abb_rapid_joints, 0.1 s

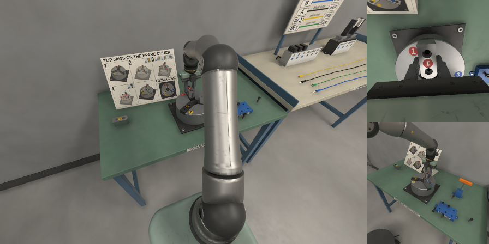R joints 20 44 8 71 -6 65 -12, 651 -163 937, 0 0 -100, 1 -100 0, 35. Torso joints 480. Camera 5 123 1487, 60 -23 -77, -36 -93 0
MoveAbsJ [19.8,44.0,8.3,71.3,-6.1,65.2,-11.7], vmax, fine, tool0;
g_MoveTo 35.0;
Set_torso [480.3];

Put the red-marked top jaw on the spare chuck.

MoveAbsJ [19.8,44.0,8.2,71.2,-6.1,65.2,-11.7], vmax, fine, tool0;
g_MoveTo 50.0;
